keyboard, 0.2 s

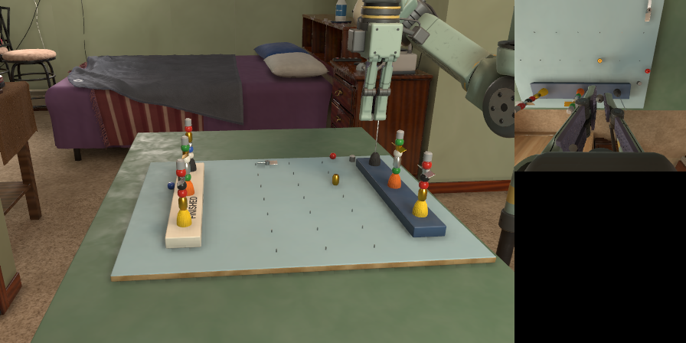R 202 202 815, -1 100 -1, -9 0 100, 12. Base. Camera 355, 0 37 93, 100 0 0

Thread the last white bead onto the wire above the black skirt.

> d17 r3 w32 x3
